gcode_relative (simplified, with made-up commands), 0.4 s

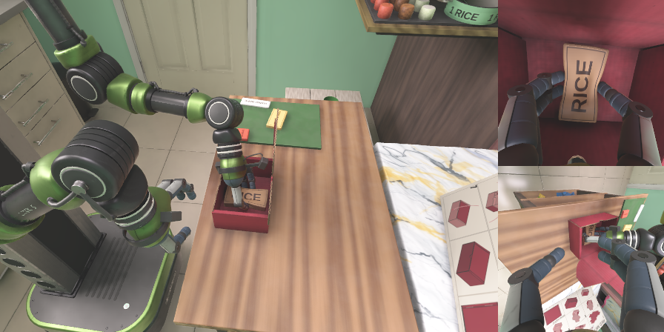R 478 -112 191, 17 58 -80, -13 82 56, 49, tips 0 -34 145, 12 33 147, -12 33 146. L 570 64 23, 26 0 -97, 0 -100 0, 46, tips 0 32 145, 12 -32 147, -12 -32 146. Base. Camera 641 -389 663, -9 65 -75, 99 13 -1

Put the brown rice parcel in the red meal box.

T1 G91 G1 X0.0 Y0.0 Z0.0 A0.0 B0.0 C0.0 S49.1
T2 G91 G1 X-0.1 Y0.1 Z0.7 A0.0 B0.0 C0.0 S69.8
T2 M100 (thumb) 0.0 2.6 0.2
T2 M100 (index) 0.0 -3.4 -0.8
T2 M100 (middle) 0.0 -7.3 0.6
